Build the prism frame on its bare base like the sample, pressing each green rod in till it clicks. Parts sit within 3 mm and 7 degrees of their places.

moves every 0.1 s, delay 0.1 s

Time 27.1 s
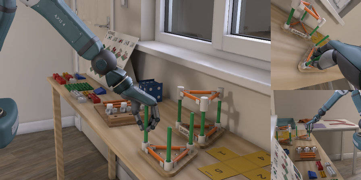C516 R509602500505600498599495490003t515540624i525556626m506558625e412493509

R499518500
R500516500
R500517500
R500517500t501510496m500497499
R499515500500500501500
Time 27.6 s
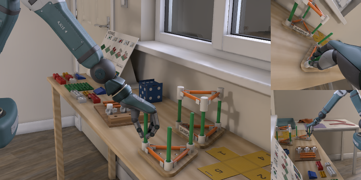C516 R510608500506600497599493490002t515538624i524554625m506556623e416495508

R499510500
R499506500
R499503500
R499500500
hold
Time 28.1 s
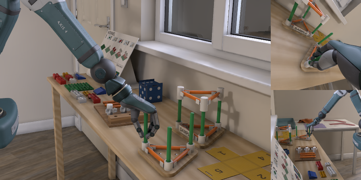C516 R509607500506600497599494490002t516539624i524555625m506556624e416495508

R500500500
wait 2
R500499500500500500500t500505498i499498499m500498499
Rt500501500i500499500m500499500
R500499500t500498500i500502500m500502500
R500498500t500496500i500504500m500504500
R500496500t500489500i501512500m500512500
R500491500t500484500i500518499m500518500
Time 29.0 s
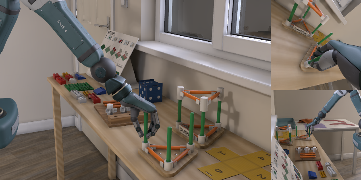C516 R509607500505600497599495490008t516536624i525559625m506560624e415494508

R500479500t500487500i499515499m501511500
R500466500i499507500m501504501
R499455502i499500501
R498452507500499501500
R496460521500496501500
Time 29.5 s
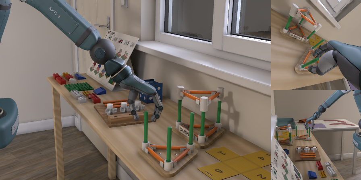C516 R509590500505600497599494490036t515522624i524574625m507572625e406491509

R493472536500492501500
R491486546500490501500
R490497552501489501500
R490505554501489501500
R489509555501488501500
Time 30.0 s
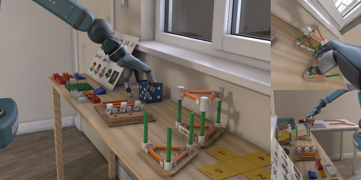C516 R505580521504600498600496507036t515521624i524572626m507572625e396488513

R489512555501488501500
R489515555501488501500
R489517555501488501500
R489517554501489501500
R489519553501489501500
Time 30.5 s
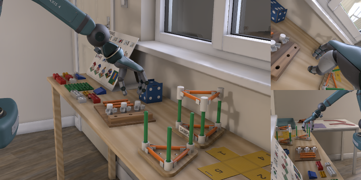C516 R499587549503600499596498528036t515521624i524572626m507572625e398488517

R490520553500489501500
R490522553500489501500
R489522552501489501500
R489523548501491501500
R491523542501492501500
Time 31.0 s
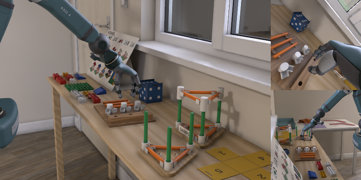C516 R493598575501600500588499547036t515521624i524572626m507572625e406491525

R493519530500494500500
R496513518501497500500
R497507508501499500500
hold
hold
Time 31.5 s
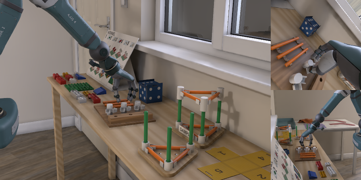C516 R491606586500600500585500553036t515521624i524572626m507572625e412495532

hold
R500505500t500504501i500494500m500495500
R500509500
R500510500t500504500i500494500m500494500
R500508500t500506500i500493500m500494500
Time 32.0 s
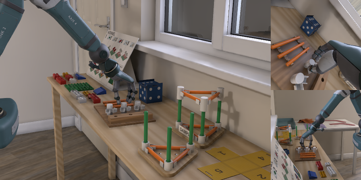C516 R490608586500600500585500553029t515524625i524567626m507568626e412496533

Rt500506500i500494500m500494500
R500501500i500493500m500494500
Rt499500500m500494500
Rt500503499i500497499m500499499
Rt500509497i499497498m500498498
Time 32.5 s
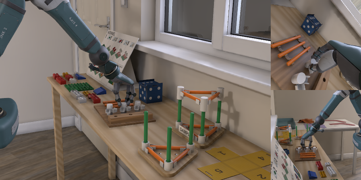C516 R490610586500600500585500553019t515527625i524561626m507560626e414496534

R500498500t501514496i499496498m500498498
R500488499i499495498m499496498
R501477497500501500500i499494498m499495498
R504467487500503500500
R508462475500505501500
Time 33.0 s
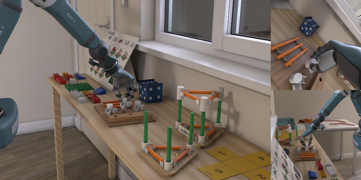C516 R491603585500600500585500552016t515530624i524561625m506561625e411495532

R510464464500508501500
R512470456500510500500
R514476451500511500500
R515480449499511500500
R516482448499511500500
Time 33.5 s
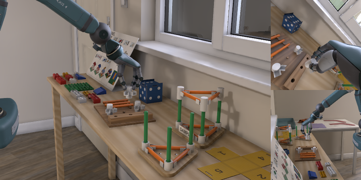C516 R498585562500600501594500535016t515530624i524561625m506561625e400489520

R516484446499512500500
R516486445500512500500
R516487445500512500500
R516488445500512500500
R516490444499512500500
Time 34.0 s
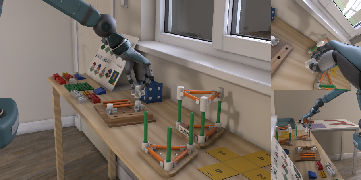C516 R505578537500600501599500515016t515530624i524561625m506561625e398488516

R516491443499512500500
R515492443500512500500
R516492444500512500500
R516493444499511500500
R516495443499511500500
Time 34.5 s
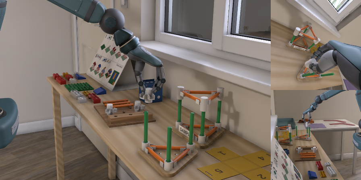C516 R514573509499600501600501493016t515530624i524561625m506561625e402489512

R515496443499511500500
R515497443499510499500
R515500444499510499500
R514503448500509500500
R512506453500508500500
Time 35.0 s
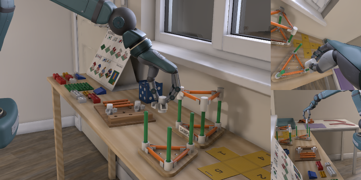C516 R522572480500600501597500475016t515530624i524561625m506561625e410492505

R508508466499505500500
R504509481
R502506492499501499500
hold
hold
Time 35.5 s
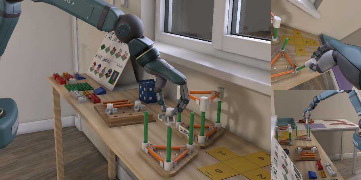C516 R526575468500600500595500468016t515530624i524561625m506561625e417496500

hold
R499506500
R498512500499500499500
R499514500
R500512500500500499500
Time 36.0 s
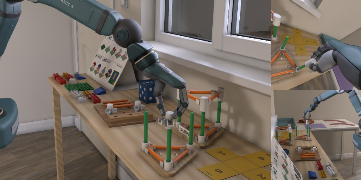C516 R525579468501600500595499468016t515530624i524561625m506561625e417496500

R500508500
hold
hold
R500499500t501508499i499495499m500496499
R500498500t500503500i500498500m500499500
Rt500499500i500501500m500501500
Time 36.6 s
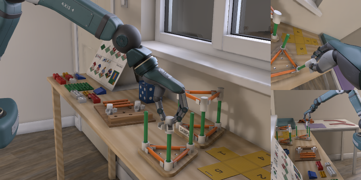C516 R525581468502600500595498468017t515530624i524561625m506561625e418496500

Rt500497500i500503500m500503500
R500496500t500495499i500505499m500505499
R500492500t500491500i500511500m500510500
R499483504t500494500i500509500
R498478511500498500500t500497500
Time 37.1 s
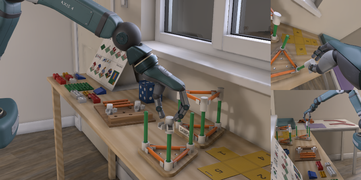C516 R525579468502600500595498468028t515524624i524567625m506567625e417496500

R496483527500495500500i500501500
R494493542500492501500
R492502551500491501500
R492506553500491500500
R492509554500490500500
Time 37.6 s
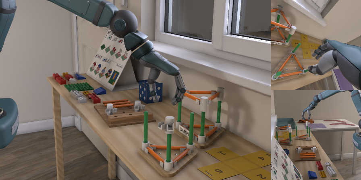C516 R522573484501600499598499478036t515521624i524572626m506573625e411493506

R493511555500490501500
R493511554501490501500
R492512554501490500500
R492512554500489500500
R492513554500489500500
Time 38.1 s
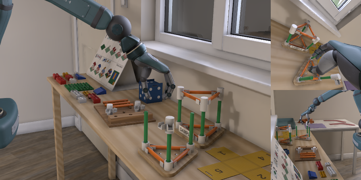C516 R518579512501600500600499497036t515521624i524572626m506573625e407491512

R492514554501489501500
R492514554501489500500
R492514554501489500500
R492514554500489500500
R492515553500489501500
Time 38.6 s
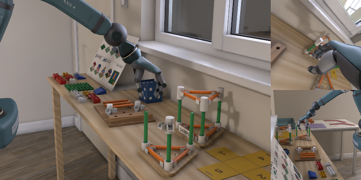C516 R513586540501600500598499517036t515521624i524572626m506573625e409492518

R492516553501490500500
R492516553501490500500
R491516553500490500500
R491517553500490500500
R491519551500490500500
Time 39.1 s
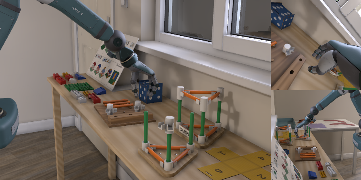C516 R509595567500600500593500537036t515521624i524572626m506573625e414495526

R492518548500491500500
R493518542501493500500
R495514530501495500500
R496511518500497500500
R498505509
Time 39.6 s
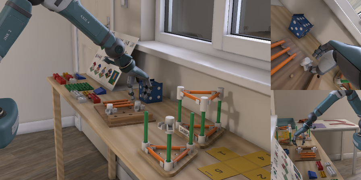C516 R505604589500600500587500550036t515521624i524572626m506573625e420500536

hold
R499500500
hold
R500501500500500500500t500505500i500494500m500495500
R500505500
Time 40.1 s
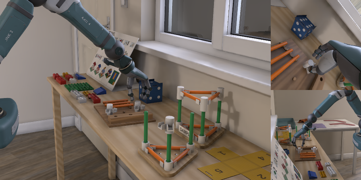C516 R504606591500600500586500551036t515521624i524572626m506573625e420501537

R500509500i500494500m500495500
R500510500t500504500i500494500m500495500
R500508500t500504500i500494500m500495500
R500504500i500494500m500495500
Rt500504500i499494500m500495500
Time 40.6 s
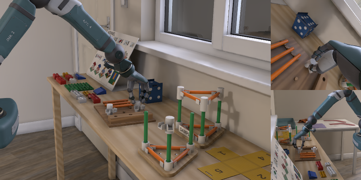C516 R504609591500600500586500551022t515528624i524563626m506565626e422502538

Rt500499500i499499500m500495500
R500501500m500494500
Rt501504499i500496499m500499499
R500499500t501509498i500494498m500499498
R499490499t501513497i499492498m500498498
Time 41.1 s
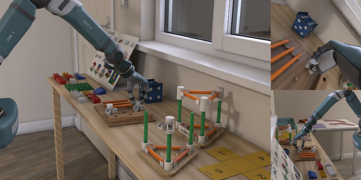C516 R505610591500600500586500551019t515527625i524561626m506560626e422502538

R501479497t501510498i499494499
R505469488500502499500t501509498
R509465478500505500500i499494498
R513467468500507500500
R517472461500509500500
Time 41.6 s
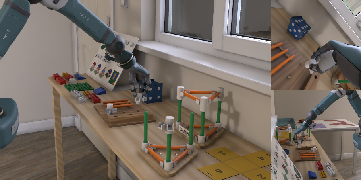C516 R506598586500600500588500548017t515529624i525560626m506561625e418498533

R519477457500509500500t501509498
R519479455500509500500t501510498i498494498m500496499
R519481454500510500500i498493498
R519483453500510500500t502511497m500496498
R520485452500510500500t502512497
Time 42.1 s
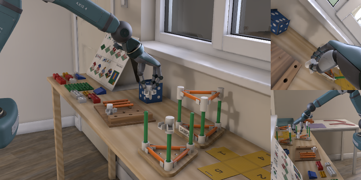C516 R516585565500600501595500532017t515529624i524560626m506560625e415495525

R520486452499509500500
R520487451499509500500t501511497
R520487451500510500500
R520488451500510500500
R520490451500509500500
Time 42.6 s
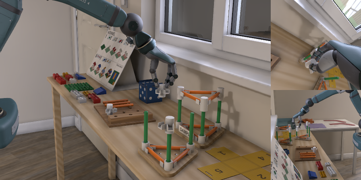C516 R527578540500600501599500515016t515529624i524560626m506561625e417495519

R520491451500509500500
R520492450500509500500
R520494450499508500500
R520496451499508499500
R518500454500508499500
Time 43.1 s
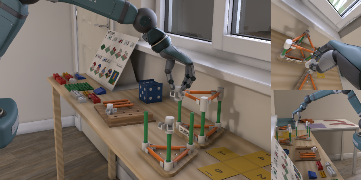C516 R538573515499600501600501498016t515529624i524560626m506561625e423498512

R515503460500507500500
R511506472500504500500
R506508484500502499500
R502505493
R500502498500500500500
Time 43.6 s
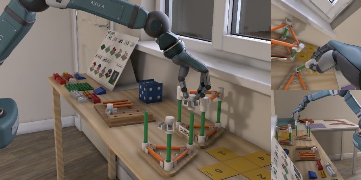C516 R545575498500600501599500488016t515529624i524560626m506561625e430503507

R500500499
hold
hold
R500501500501502499500
R500503499503504499500
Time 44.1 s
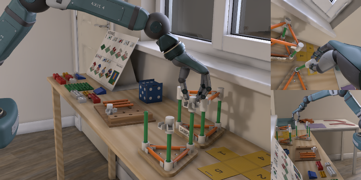C516 R545576497500600501599500487016t515529624i524560626m506561625e430503507

R500506499503504499500
R500510500502503499500
R499512500
R500511500
R500507500
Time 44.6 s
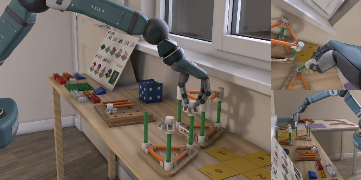C516 R545579497502600504598499482016t515529624i524560626m506561625e431504506

hold
hold
R500499500t502508498i499494498m500497499
Rt501503500i500498500m500499500
R500498500t500499500i500501500m500501500
Rt500497500i500503500m500503500
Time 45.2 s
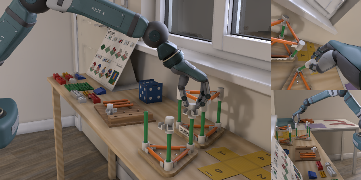C516 R545581497502600504598499482018t515528625i525560627m506561625e431504506

R500496500t500495500i500505500m500505500
R499492500t500490500i500514499m500511500
R497484503t500494500i499511499m500509500
R494478508500498501500t500498500i499507499
R484483520499496501500i499501500
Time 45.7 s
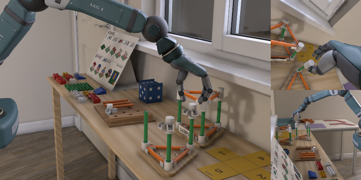C516 R545576498502600504598499482037t515520625i524573626m506571625e430503507

R475494532500494500500i500499500
R469502539500493500500
R468507541500492500500
R468511540499492501500
R468512541500491501500
